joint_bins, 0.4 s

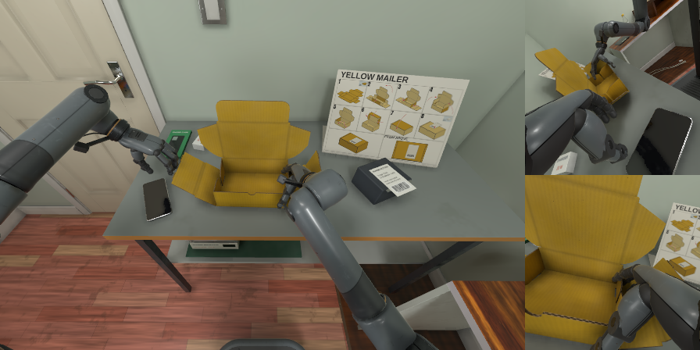R joints 6 12 -29 119 -2 -73 57, 551 -68 46, 16 40 -90, 97 -24 7, 96, tips 17 -19 118, 29 110 121, 6 117 121, -18 106 121. L joints 44 63 -31 77 112 -88 -74, 584 316 93, 0 -8 -100, 2 100 -8, 51, tips 17 -12 124, 27 -80 125, 6 -81 125, -15 -79 121. Torso joints 620. Base. Head 0 47. Camera 130 0 555, 68 0 -73, 0 -100 0

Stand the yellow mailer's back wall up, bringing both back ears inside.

128 128 128 128 128 128 128 255 128 128 128 128 128 128 128 128 128 128 128 128 122 120 138 141 141 138 140 84 128 120 127 128 132 128 128 130 127 128 128 128 128 128 128 128 128 128
